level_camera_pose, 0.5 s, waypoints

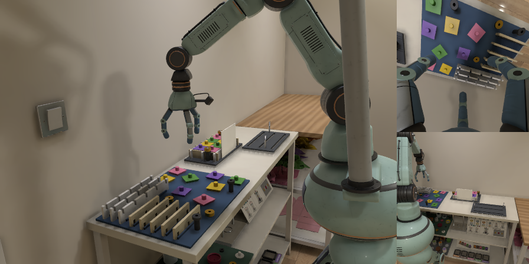R -61 312 1060, 0 100 0, -64 0 -76, 106, tips 0 -64 147, 51 30 147, -51 30 147. Base. Camera 537, -1 28 96, 100 4 0
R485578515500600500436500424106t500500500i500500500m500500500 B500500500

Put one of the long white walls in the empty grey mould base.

R476585510500600500415500448070t500515500i482489500m518489500
